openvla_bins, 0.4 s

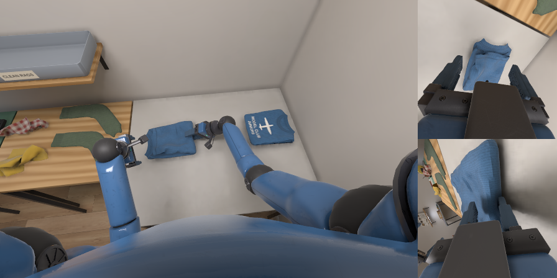R -92 -17 954, -77 21 60, 64 28 72, 44. L -310 50 773, -4 7 100, -28 -96 6, 94. Base. Camera 1641, 0 -49 -87

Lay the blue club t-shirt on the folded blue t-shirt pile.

129 129 130 128 128 128 86 128 128 128 128 128 128 255 128 128 128
